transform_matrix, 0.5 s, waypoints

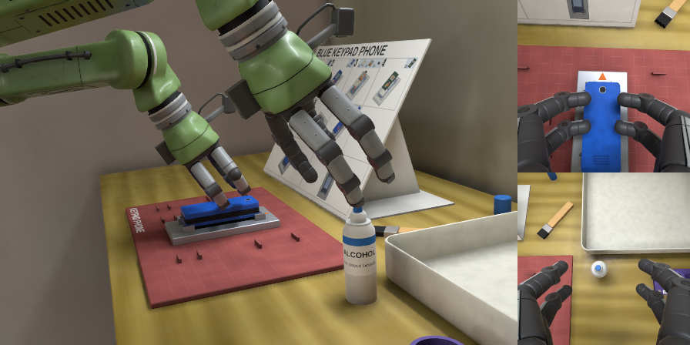R 538 -316 149, 50 -4 -87, -7 -100 0, 89, tips 18 -53 146, 18 52 146, -18 52 146, -18 -53 147. L 514 -13 54, 48 -4 -87, -7 -100 0, 28, tips 18 22 131, 18 -22 130, -18 -23 128, -18 21 128. Camera 275 -785 275, 34 91 -22, 93 -36 -8
right matrix: 0.866 -0.071 0.495 0.538 -0.061 -0.997 -0.036 -0.316 0.496 0.001 -0.868 0.149; gripper: 0.089; thumb: 0.018 -0.053 0.146; index: 0.018 0.052 0.146; middle: -0.018 0.052 0.146; ring: -0.018 -0.053 0.147
left matrix: 0.872 -0.067 0.484 0.514 -0.057 -0.998 -0.036 -0.013 0.486 0.004 -0.874 0.054; gripper: 0.028; thumb: 0.018 0.022 0.131; index: 0.018 -0.022 0.130; middle: -0.018 -0.023 0.128; ring: -0.018 0.021 0.128

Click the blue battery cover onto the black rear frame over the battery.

right matrix: 0.866 -0.071 0.494 0.539 -0.061 -0.997 -0.037 -0.316 0.496 0.002 -0.869 0.148; gripper: 0.090; index: 0.018 0.053 0.146; middle: -0.018 0.053 0.146; ring: -0.018 -0.053 0.146
left matrix: 0.876 -0.067 0.477 0.510 -0.060 -0.998 -0.030 -0.011 0.478 -0.002 -0.879 0.036; gripper: 0.029; thumb: 0.018 0.022 0.130; index: 0.018 -0.022 0.131; middle: -0.018 -0.021 0.133; ring: -0.018 0.024 0.134
